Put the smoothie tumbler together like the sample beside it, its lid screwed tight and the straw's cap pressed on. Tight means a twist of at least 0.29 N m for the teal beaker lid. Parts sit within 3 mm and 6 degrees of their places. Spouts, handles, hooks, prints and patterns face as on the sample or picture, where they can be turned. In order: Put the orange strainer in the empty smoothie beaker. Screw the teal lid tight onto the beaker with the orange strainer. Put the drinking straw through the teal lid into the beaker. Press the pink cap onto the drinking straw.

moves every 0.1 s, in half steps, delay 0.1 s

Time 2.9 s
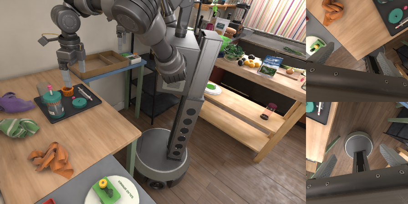C537 R465595507500600500510500600110e506499556 L435592395500600500510500600110e492518368

hold
B505500504
B518500515
B533501527
B542501534
L489508496 B538501530
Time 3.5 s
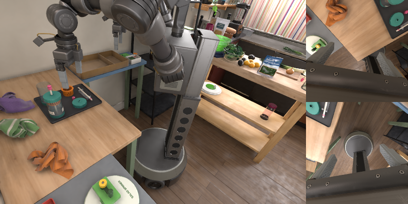C537 R453594502500600500504500600110e491499553 L430592388500600500503500600110e488518365

B525500519
L508494501 B509500510
B500500512
B498500525
L506498500 B499500539
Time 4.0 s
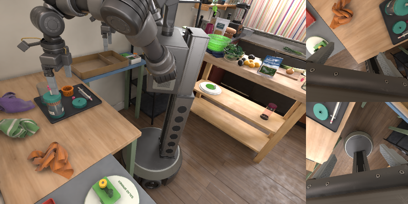C537 R446595497500600500498500600110e481499551 L429592382500600500498500600110e487518363

B500500551
R490504492 L492508493 B501500561
B500500569
L510494501 B500500576
L508496501 B500500579
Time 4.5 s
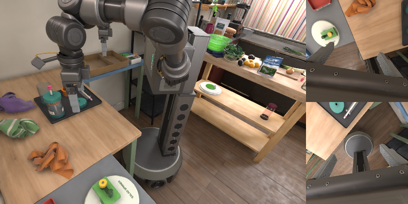C537 R445595474500600500475500597110e467499534 L456592358500600500475500597110e519518353

B500500579
B500500578
B500500575
B500500568
B500500560
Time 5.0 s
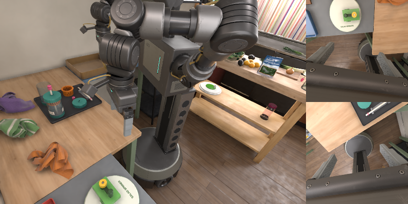C537 R452595448500600500450500586110e457499512 L493592339500600500449500586110e555518351

B500500548
B500500537
L495500502 B500500523
R499500504 B500500510
R499500504 L495498502
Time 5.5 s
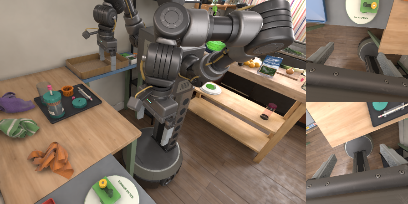C537 R457595438500600500440500580110e454499502 L511592335500600500440500580110e571518354

hold
hold
hold
hold
hold
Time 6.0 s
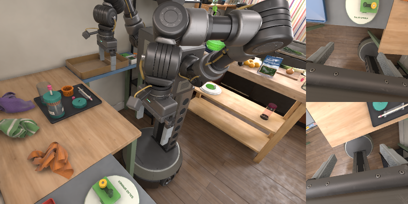C537 R456595438500600500440500580110e454499502 L510592335500600500440500580110e570518354

hold
R489508507500510500480e480508502
R474516512500522500500e454518505
R451534525500542500500e422534510
R430546535500558500500e416540517
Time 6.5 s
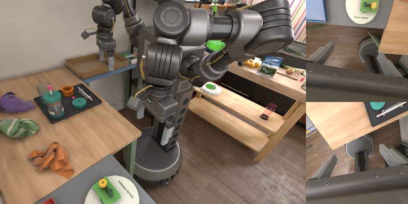C537 R452597440500600500451500587093e447502503 L510592335500600500440500580110e570518354

R417558543500570500500e409550523
R412560545500574500500e412554526
R412562545500576500500
R410562544500576500500e421558531
R412564545499576502500e423564532
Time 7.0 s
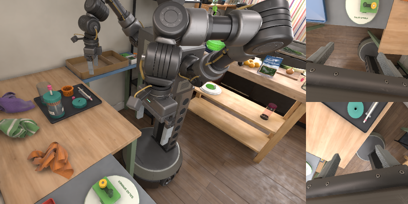C537 R432612451501600500509500600090e426514509 L510592335500600500440500580110e570518354

R412564543501576503500e421574536
R412564543502576501500e427578538
R412564543500576500500e430584541
R412566543499576502500e438580544
R414568544499576502500
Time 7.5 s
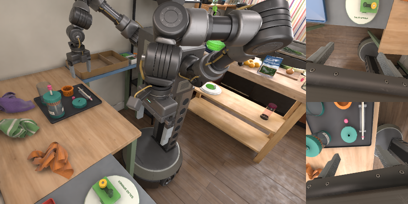C537 R411627461501600500566500575090e409533519 L510592335500600500440500580110e570518354

R414568544499578502500e457574538
R415570542500578500500e459580537
R418572541500576500500e465578532
R420574540502576501500
R427576538501574503500
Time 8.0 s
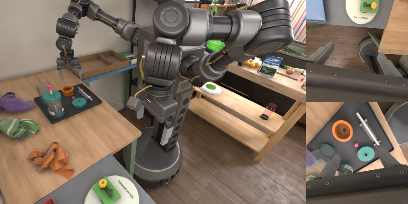C537 R391644471501600500598499522090e400551527 L510592335500600500440500580110e570518354

R435574532499568502500
R454562522499554502500
R472544513499536502500
R488522504499518502500
R497508501
